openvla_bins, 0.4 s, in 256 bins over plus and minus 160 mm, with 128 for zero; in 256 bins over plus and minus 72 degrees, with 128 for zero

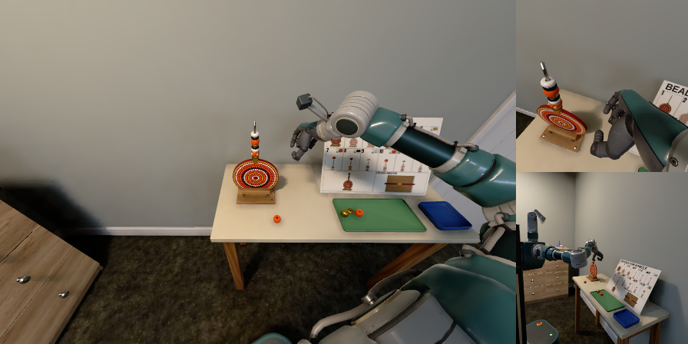R 107 -63 554, -42 66 62, 5 -67 74, 21, tips 17 22 106, 17 72 108, 7 43 74, -10 40 66, -21 39 59. Base. Head -25 42. Camera 551, 0 -74 -67

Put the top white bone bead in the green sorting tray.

83 100 118 127 126 126 56 128 128 128 128 128 128 128 128 128 128 128 128 128 128 128 128 128 128 128 128
